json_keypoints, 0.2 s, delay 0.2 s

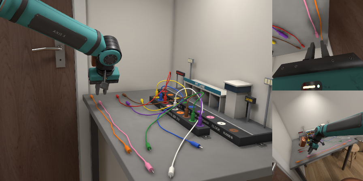R 496 297 61, -1 59 -80, -100 -1 0, 20. Camera 292 -757 342, 31 92 -25, 95 -32 1
{"arm": {"points": [497.2, 225.8, 157.3, 516.1, 297.3, 60.6, 476.1, 296.8, 60.7]}}

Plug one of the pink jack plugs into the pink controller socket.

{"arm": {"points": [496.7, 227.1, 154.0, 515.9, 299.5, 58.1, 475.9, 299.0, 58.1]}}
